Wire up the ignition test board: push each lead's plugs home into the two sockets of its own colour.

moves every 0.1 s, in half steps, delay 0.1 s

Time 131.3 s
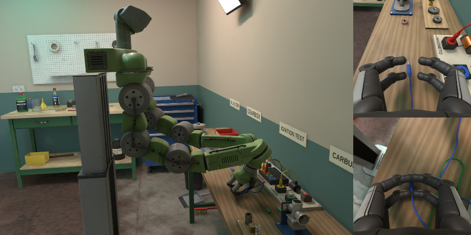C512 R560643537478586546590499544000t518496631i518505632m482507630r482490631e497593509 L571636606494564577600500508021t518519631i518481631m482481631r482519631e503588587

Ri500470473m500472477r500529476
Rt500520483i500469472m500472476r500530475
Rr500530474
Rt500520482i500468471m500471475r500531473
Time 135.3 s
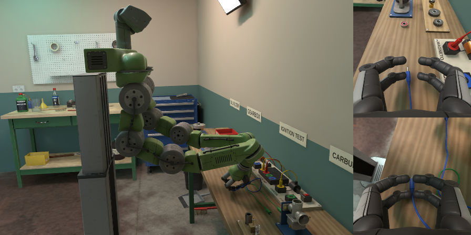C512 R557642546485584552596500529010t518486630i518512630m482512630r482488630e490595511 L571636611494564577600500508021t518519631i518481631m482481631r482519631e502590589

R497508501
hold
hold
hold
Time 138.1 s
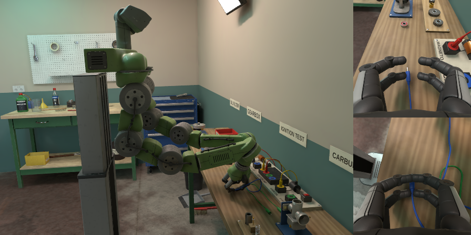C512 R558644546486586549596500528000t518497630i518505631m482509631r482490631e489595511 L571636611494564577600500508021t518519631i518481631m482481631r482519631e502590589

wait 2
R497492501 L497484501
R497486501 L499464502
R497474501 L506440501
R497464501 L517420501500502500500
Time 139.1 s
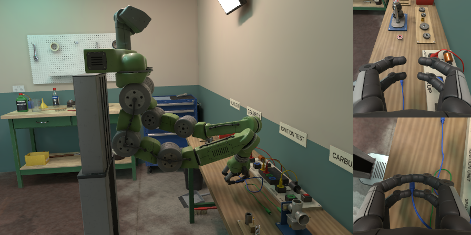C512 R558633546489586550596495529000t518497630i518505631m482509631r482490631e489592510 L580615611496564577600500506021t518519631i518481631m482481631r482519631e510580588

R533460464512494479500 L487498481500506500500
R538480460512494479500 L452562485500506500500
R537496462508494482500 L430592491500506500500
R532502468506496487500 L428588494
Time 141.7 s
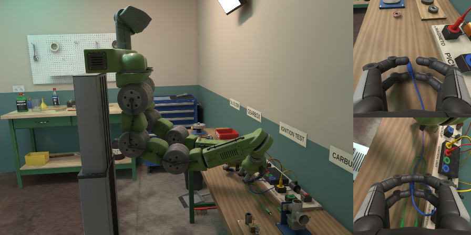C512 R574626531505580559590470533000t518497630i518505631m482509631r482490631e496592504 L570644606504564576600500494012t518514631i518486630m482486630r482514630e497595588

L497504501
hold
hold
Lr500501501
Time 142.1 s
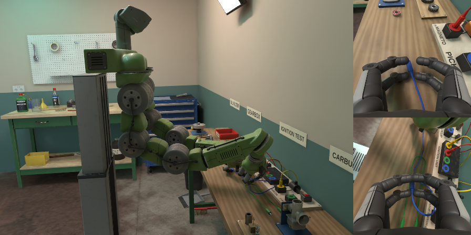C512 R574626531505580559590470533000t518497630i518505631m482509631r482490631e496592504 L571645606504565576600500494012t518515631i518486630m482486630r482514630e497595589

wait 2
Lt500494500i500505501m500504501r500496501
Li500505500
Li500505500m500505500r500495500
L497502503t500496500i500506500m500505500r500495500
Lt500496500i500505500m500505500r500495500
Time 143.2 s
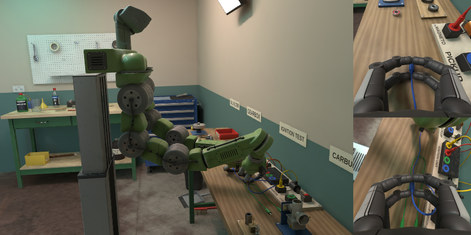C512 R574626531505580560590470533000t518497630i518505631m482509631r482490631e496592504 L571644606504565576600500494000t518506632i518494633m482490631r482508631e497595589

Lt500496497i500507495m500504498r500495498
Lt500488490i500520485m500517490r500483490
Lt500480481i500531471m500528477r500471477
Lt500474474i500537459m500535465r500465464
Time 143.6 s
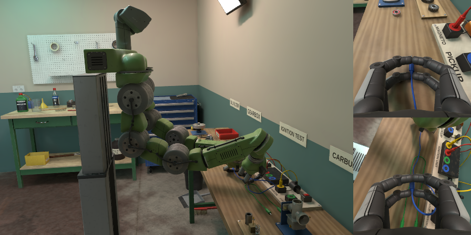C512 R574626531505580560590470533000t518497630i518505631m482509631r482490631e496592504 L571645606504565576600500494000t518505632i518494632m482490630r482508631e497595589

Lt500475475i500536460
Lt500475476i500536461
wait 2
R497488501 L497486503
R499478502 L497468503
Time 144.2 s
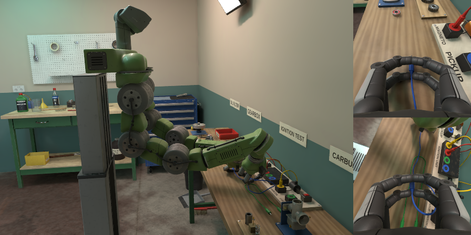C512 R574626531505580560590470533000t518497630i518505631m482509631r482490631e496592504 L571644606504565576600500494000t518504631i518495631m482490630r482508631e497595589

R499462502499496497500 L497446501495492491500
R501450503495492496500 L495434502489484484500
R509442504490486489500 L494432504485476476500
R516440507486480483500 L498434505482470472500t500476476
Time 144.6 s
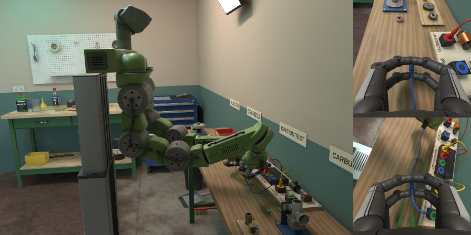C512 R574617531504582558587469537000t518497630i518505631m482509631r482490631e498587505 L570633606504568573600492502000t518504631i518495631m482490630r482508631e495592590

R522442510482474481500 L507436503478466471500
R527444512480472480500 L518436504478466471500
R530450516480472480500 L526436505478466471500
R530456520480472480500e535462520 L531436505475466472500e517472505
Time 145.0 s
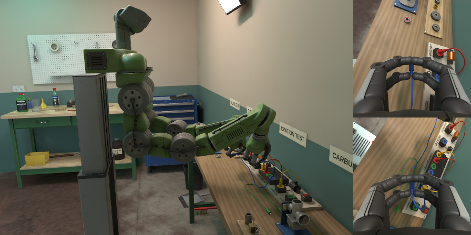C512 R580606533506588548573463557000t518497630i518505631m482509631r482490631e506580507 L573620607504578562592473528000t518504631i518495631m482490630r482508631e499584592

R532464525480472482500 L530436507475466472500
R537472530480474482500 L528438510475466473500
R543480530480472482500 L530440511474466475500
R547488532479472484500 L534448513473466477500
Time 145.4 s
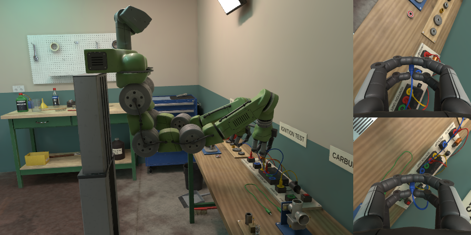C512 R587600537509592537557465574000t518497630i518505631m482509631r482490631e512574511 L579608608507586550577463553000t518504631i518495631m482490630r482508631e503578594

R546498534478472486500 L543458517472464479500e532442525
R548504535478472486500 L552470521470464478500e533444528
R547510536478470486500e526498520 L559484524471462481500e543458530
R543518537479470488500 L561498525471462483500
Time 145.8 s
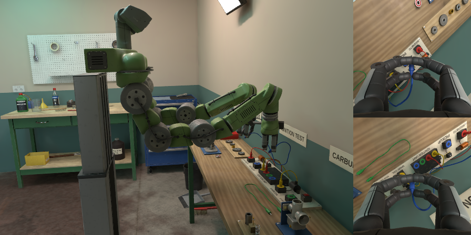C512 R599599545512597523533474591000t518497630i518505631m482509631r482490631e523571520 L590599611511594531550468580000t518504631i518495631m482490630r482508631e512565601

R539526535478470490500 L563508521472462485500
R533534534478470490500 L559520515472462485500
R517544530478468490500 L540538504473460488500
R503552528480470491500 L518554493474460489500
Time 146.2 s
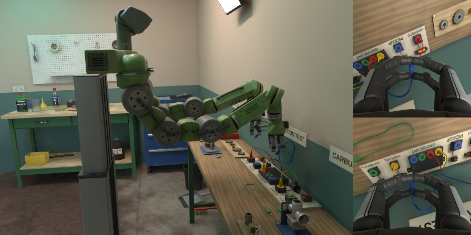C512 R608606552514598510510488599000t518497630i518505631m482509631r482490631e528571528 L604602615513598514521483596000t518504631i518495631m482490630r482508631e520560607

R489562526483474495500 L494570480476462489500
R482568525486482496500 L478578471479466493500
R485560519493490497500 L476574470486478496500
R489546515500496496500 L485562474495492496500
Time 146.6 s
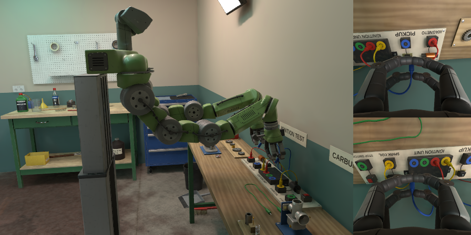C512 R607619558517599501492500600000t518497630i518505631m482509631r482490631e525578532 L603618610516599502494499600000t518504631i518495631m482490630r482508631e515570608

R490528507502500486500 L489542484500500485500
R488518501503500473500 L488524492501502472500
R484512497503500464500 L484512497502500466500
R482510496504500462500 L483508499503500464500
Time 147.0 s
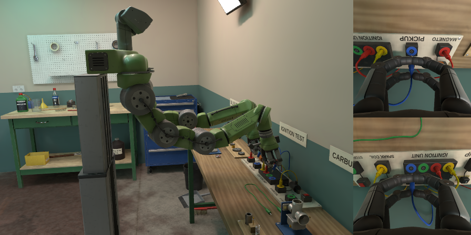C512 R606625559530595502491500600000t518497630i518505631m482509631r482490631e515590531 L602626607530595502492500600000t518504631i518495631m482490630r482508631e504582607

R486512498503500464500 L485510500505500465500
R489510500502500466500 L489512500504500467500
R492512499502500470500 L492512499502500470500
R492510499502500475500 L492510499503500473500
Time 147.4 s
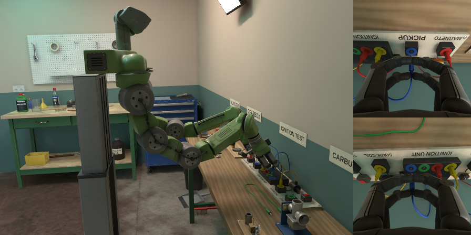C512 R603627559553584504491500600000t518497630i518505631m482509631r482490631e502602527 L599628607553585504492500600000t518504631i518495631m482490630r482508631e490594606

R492506499502500481500 L493506497503500479500
R494502499502500486500 L495504498500500485500
R496500498
hold
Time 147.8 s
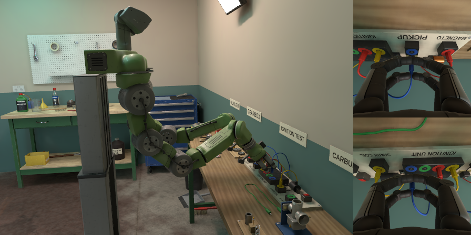C512 R603629559564577505491500600000t518497630i518505631m482509631r482490631e496606525 L599629607564577505492500600000t518504631i518495631m482490630r482508631e483598606

L498500499
hold
hold
hold
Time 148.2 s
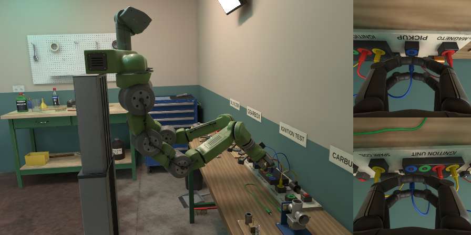C512 R603629559564577505491500600000t518497630i518505631m482509631r482490631e496606525 L599629607564577505492500600000t518504631i518495631m482490630r482508631e483598606

hold
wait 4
R498500499 L499498497
R499500497
hold
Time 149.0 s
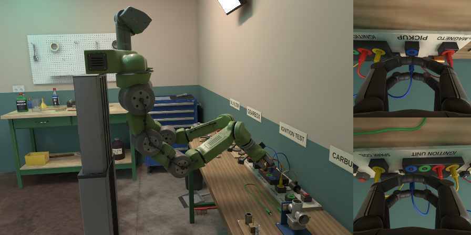C512 R603629559564577505491500600000t518497630i518505631m482509631r482490631e496606525 L599629607564577505492500600000t518504631i518495631m482490630r482508631e483598606

hold
hold
R496504498498500499500 L496504500503500497500
R496508498496500498500 L495510502507500494500
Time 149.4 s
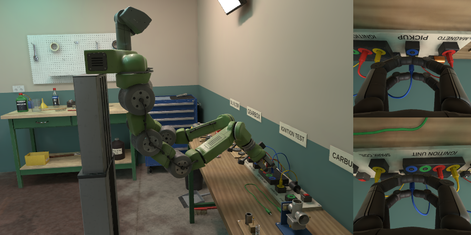C512 R603629559564577505491501600000t518497630i518505631m482509631r482490631e496606525 L599630607564576506492499600000t518504631i518495631m482490630r482508631e483598606

R496510498 L496510500
R497510497499500497500 L500506500
R499508497 L500506500
R501506498 L500504500
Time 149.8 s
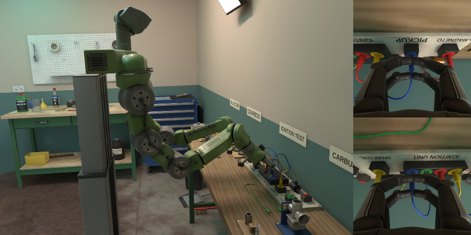C512 R603632558565576504491502600000t518497630i518505631m482509631r482490631e495607525 L599632607566575507492497600000t518504631i518495631m482490630r482508631e482599606

R502504501 L500502500
R500504500 L498502499
R498504499 L498502499
R498504499
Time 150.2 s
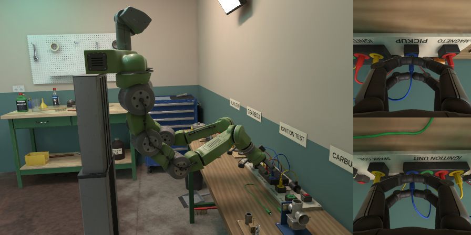C512 R603633558565576504491502600000t518497630i518505631m482509631r482490631e495607525 L599632607566575507492497600000t518504631i518495631m482490630r482508630e482599606

hold
R498502499
hold
hold
R498508499 L497508501
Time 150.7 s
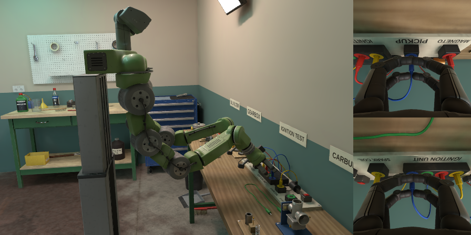C512 R603633558565576504491502600000t518497630i518505631m482509631r482490631e495607525 L599632607566575507492497600000t518504631i518495631m482490630r482508630e482599606

R499516497 L497516501
R497524497 L496522500500500500500
R497526497 L498524499
R497530497 L497530501
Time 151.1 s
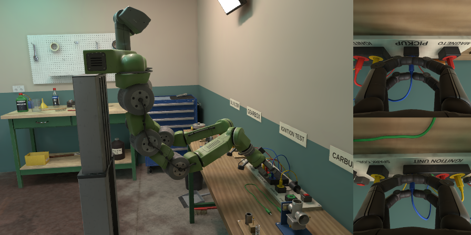C512 R603635558566575504492502600000t518497630i518505631m482509631r482490631e494607524 L599634607567574507492497600000t518504631i518495631m482490630r482508630e481600606

R499536497 L497536501
R499542497 L497542501m500536466r500465465
R497548497m500464465 L497548501
R500540496m500465467r500536465
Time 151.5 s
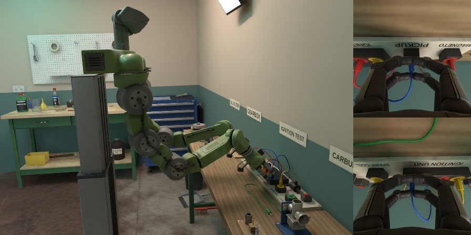C512 R602636558567574505492501600000t518497630i518505631m482509629r482491630e493608524 L599636607568573507492498600000t518504631i518495631m482490629r482508630e481601606

Rm500465468 Lm500535468
L511514500m500531472r500469470
Rt500523478i500466464m500466470r500535468
R502540495t500519482i500470471m500470476r500532474 Lt500478478i500533465m500529475r500471473
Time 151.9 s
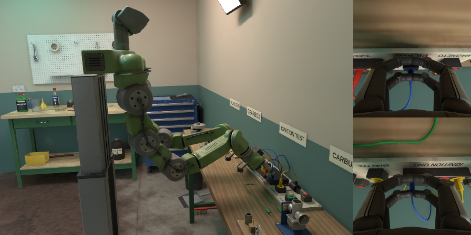C512 R602636558568573505492502600000t518497630i518505631m482509629r482491630e493608524 L597640607566575507492497600000t518504630i518495631m482494627r482505628e480602606

R502544495t500516485i500474476m500473481r500528479 Lt500481482i500529471m500524480r500475478
R502548495t500512489i500479482m500478486r500524484 Lt500485486i500524478m500520485r500479484
R502550495t500508492i500485488m500483491r500518489 Lt500489489i500519483m500515489r500484488
R502546495t500504496i500491493m500488496r500513495 Lt500493493i500513489m500509494r500490493
R510516498t500499499i500499498m500498503r500503502 L512494499t500497496i500507494m500503498r500496497
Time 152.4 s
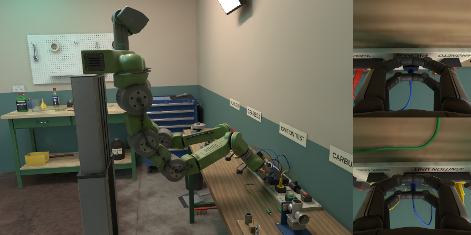C512 R601639558567574505492502600000t518495629i518505630m482505626r482494626e492609524 L597640607566575507492497600000t518505629i518495630m482494627r482505628e480602606

R509504500t500498500i500501499m500500504r500501503 L513484499t500501500i500500499m500497502r500502501
R513492501t500498500m500500503 L513474499t500502500i500499499m500496502r500503501
R513484501 L513468499m500496502r500503502
R511484500t500504497i500493495m500494498r500508497 L513470499
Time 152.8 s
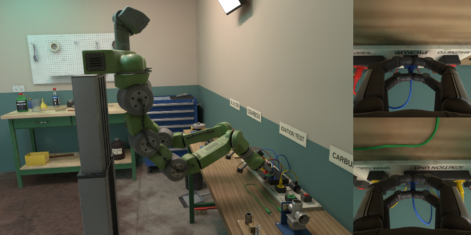C512 R602637558565576504491502600000t518492629i518507630m482506628r482493629e493608524 L598636607566575507492497600000t518507629i518493629m482492627r482508628e481601606

R510484502t500503499i500495498m500497500r500505498 L507484499t500496497i500507495m500505498r500493497
Rt500503499i500496498m500497500 Lt500486489i500520483m500519488r500479484
R508492501t500500501i500500501m500501502r500502499 Lt500479481i500530469m500530474r500470471
Lt500481484i500529473m500528476r500471474
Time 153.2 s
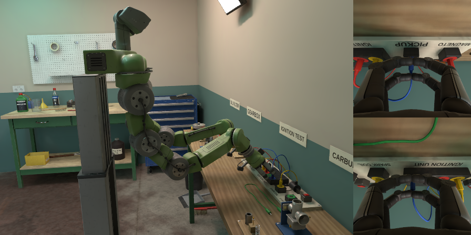C512 R602636558565576504491502600000t518493629i518506629m482505627r482492630e494607524 L599634607566575507492497600000t518505627i518495627m482493627r482506628e482600606

L500500500t500482487i500528478m500526480r500473478
Rt500506496i500491495m500494498r500509495 Li500528477m500526479
Rt500507496i500490494m500493498r500510495 Lt500481485i500529475m500527478r500472476
Rt500508496i500489494m500492497r500511494 Li500529475m500527478r500473476
Rt500508495i500488493m500491496r500512493 Lt500488491i500521484m500520486r500480485
Rt500509495i500487492 Lt500501498i500503496m500504497r500497496
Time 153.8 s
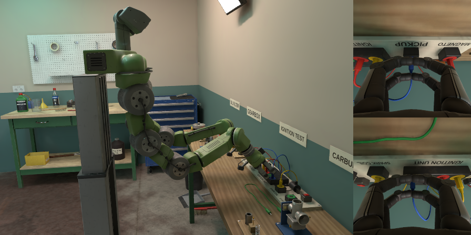C512 R603635558565576504491502600000t518494630i518506630m482505627r482493630e494607524 L599634607566575507492497600000t518505629i518496629m482493628r482506629e482600606

Rt500510495i500485492m500490496r500513492 Lt500509501i500490501m500494502r500508501
Rt500510494i500484491m500489495r500514491 Lt500509502i500489502m500492503r500510502
Rt500511493i500483489m500488494r500515490 Lm500490503
Rt500512492i500482488r500516490 Lt500502501i500496501r500504501
